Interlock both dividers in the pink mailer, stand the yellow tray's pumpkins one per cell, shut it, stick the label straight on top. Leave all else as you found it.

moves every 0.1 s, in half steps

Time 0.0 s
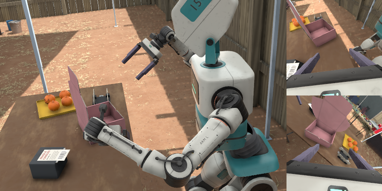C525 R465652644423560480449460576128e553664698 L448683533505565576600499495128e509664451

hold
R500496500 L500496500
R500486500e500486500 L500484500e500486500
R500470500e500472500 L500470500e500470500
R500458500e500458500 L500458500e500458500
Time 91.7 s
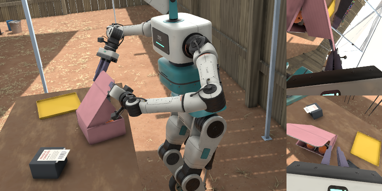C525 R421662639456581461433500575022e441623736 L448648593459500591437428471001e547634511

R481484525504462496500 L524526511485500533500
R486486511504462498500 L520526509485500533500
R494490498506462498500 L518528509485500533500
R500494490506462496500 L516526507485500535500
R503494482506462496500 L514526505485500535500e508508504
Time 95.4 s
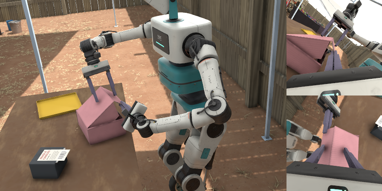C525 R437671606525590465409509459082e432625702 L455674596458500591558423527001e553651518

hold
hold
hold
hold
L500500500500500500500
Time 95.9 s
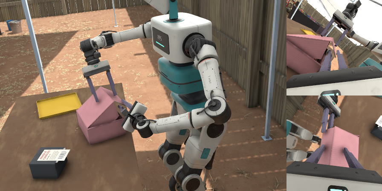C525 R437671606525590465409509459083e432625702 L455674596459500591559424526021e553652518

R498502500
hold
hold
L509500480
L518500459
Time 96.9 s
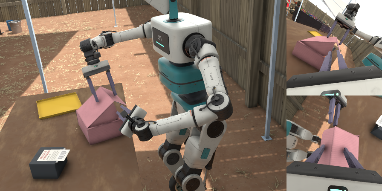C525 R437671606525590465409510459083e432625702 L453675580459512590563432538021e554646516

L441508472466500511500
L441508472466500511500
L441508470464500511500
L441506470464498511500
L441506470466498511485
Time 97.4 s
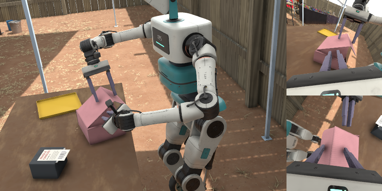C525 R437671606525590465409510459083e432625702 L437677572456536583569454556021e542644515

L441508470466500511500
L439506470464500511500
L439506468464500511500e454476502
L441506470464500511500
L439506474466500511500
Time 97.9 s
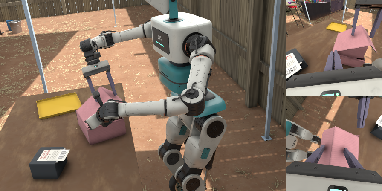C525 R437671606525590465409510459083e432625702 L421679564452555568573483566003e529639516

L437510482466500509500
L434518508468504507500
L433524539474506503500
L442528566482508499500
L453530582488510494500
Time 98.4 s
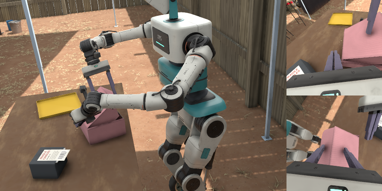C525 R437671606525590465409510459083e432625702 L404684573454568557578500563003e512637523

L457532588490510494500
L459530586492508494500
L467526571494508494500
L474518551494506496500
L487512527
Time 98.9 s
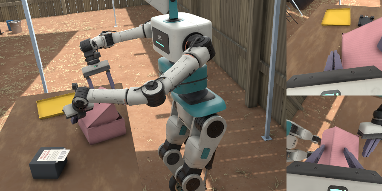C525 R437671606525590465409510459083e432625702 L395691592462574555582500557003e495638537

L496504508
hold
hold
L502510502
L504520504
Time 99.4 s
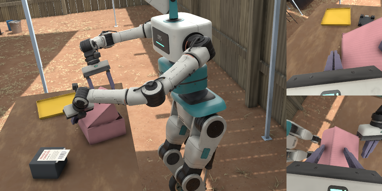C525 R437671606525590465409510459083e432625702 L396693592462574555582500557003e494638538

L506524504500502500500
R498502500500500502496 L508524504
R496504498496500506500 L508524504
R494508496494500512491 L506522504
R494510496493500516500
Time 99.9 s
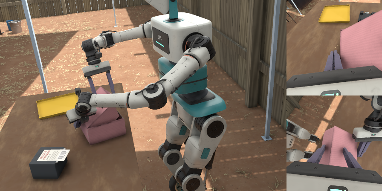C525 R436672605520591463409503459074e433625703 L397698593462574555582500557003e496641538

R496510496493500516493 L502504502
R496512498493500516500
R496512498493500514494
R494508496495500514500
R494506496494500512495
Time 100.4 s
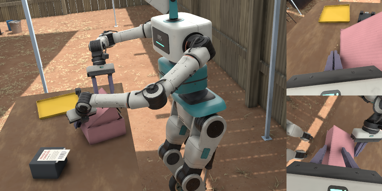C525 R435674605508590457410489459060e433626708 L397698593462574555582500557003e496641538

R492504496494500512500
R492504496496500510496
R492504496496500506497
R494504496496500506500
R498508498498502506500
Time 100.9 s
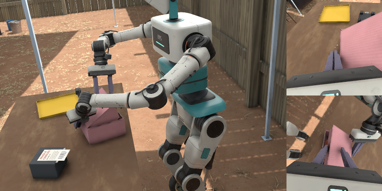C525 R434675605503589455411482459056e433627710 L397698593462574555582500557003e496641538

R500512500496502508500
R502518500494500512500
R504520502493500516500
R504520502493500516500
R504520502495500514500
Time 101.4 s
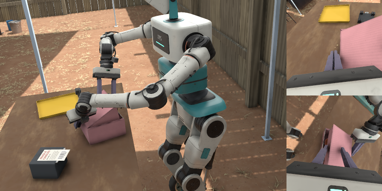C525 R436679605492586450413469461057e434629713 L397698593462574555582500557003e496641538

R504520502494500512500
R504518502494500510500
R502512502
R502506500500500502500
hold
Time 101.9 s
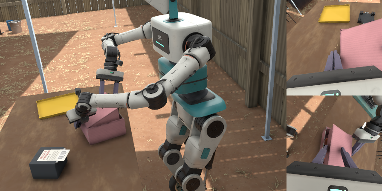C525 R436682606486584447416462462057e435632715 L397698593462574555582500557003e496641538

hold
R506506502500500500531
R512508506
R516510507
R518512507
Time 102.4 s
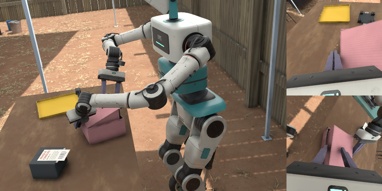C525 R439682607485583447416461462061e436632716 L397698593462574555582500557003e496641538

R514520505
R510526504
R508530504 L500502500
R508536504
R506534504
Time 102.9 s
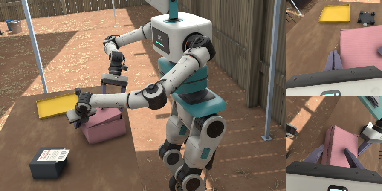C525 R441690607485583447416461462089e437636717 L397699593462574555582500557003e496641538

R504532502
R504526502
R502518502
R502510500
Re496494498
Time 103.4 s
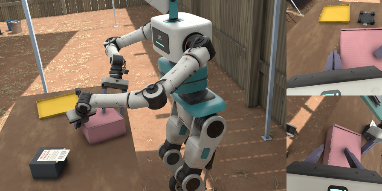C525 R441694608485583447416461462089e438639718 L397699593462574555582500557003e496641538

hold
hold
R496486512 L498476490496502506500
R489464524502500496500 L497450474490504512500
R473442531500506492500 L498432448487506521500
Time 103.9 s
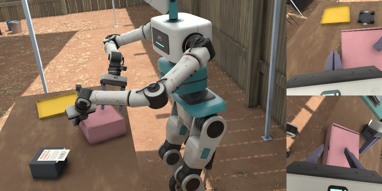C525 R439689611487584447415463463088e437635720 L397692589459574552583508555003e497639536

R457438536498514488460 L503434424485508523540
R445452532497522484460 L510454404485508523500
R441470524497526482460 L518476395487508521500
R441482518497528482460 L522488391487508519500
R441486516497528482460 L520490389485508521500
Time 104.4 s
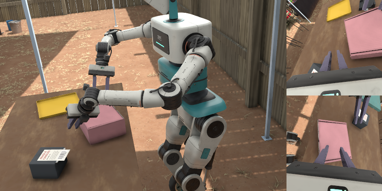C525 R424679618488585448404477484048e439629728 L401682562447572545583532545033e510635523

R441488516497528480460 L520494395483510523500
R441486516495528480460 L518498401481510527500
R441486516495528482460 L513504413481510529500
R443488516497528482473 L509508428479510531500
R446490514497526482500 L508510440479510531500
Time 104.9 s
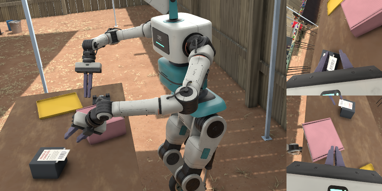C525 R408675623490585448401495511006e439628729 L405683538433563539574560529043e524637517

R454490512497522486500 L506512450477510529500
R474494507498514492500 L504512458477510529500
R492498502 L505514462479512531500
R498500500 L505516466479512531500
L503516470479510531500
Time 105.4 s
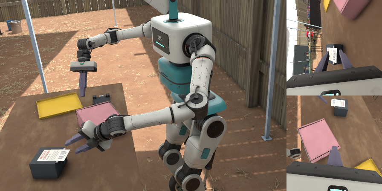C525 R403674624490585448402501519000e438628728 L406686527421550535556583508043e533644517

L501514474479510529500
L501514478481510527500
L502508488487506517500
hold
hold
